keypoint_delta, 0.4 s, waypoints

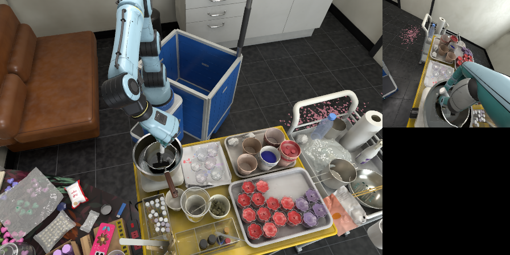R -93 714 445, -17 98 6, 98 17 -13, 4, tips 18 40 148, 20 70 149, 8 54 75, -12 51 67, -26 49 61. Camera 1784, 0 83 56, 100 0 0

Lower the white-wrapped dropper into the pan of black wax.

R500503498504501500496500501t501509497i500492498m500499501r500500500l501500500
